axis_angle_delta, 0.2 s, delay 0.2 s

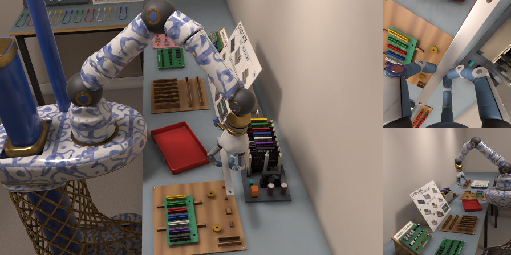R 488 -180 124, -11 3 -99, 99 -2 -11, 13, tips 0 -30 133, 6 4 132, -6 4 132. Base. Camera 320 -1063 1003, 5 78 -63, 100 -9 -3

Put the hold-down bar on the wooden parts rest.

position: -6.1 -6.1 -4.0; rotation: 0.22 0.84 0.49 2.8; gripper: 0.0; thumb: 0.0 0.9 -0.3; index: -1.2 -0.7 -1.0; middle: 1.2 -0.7 -1.1
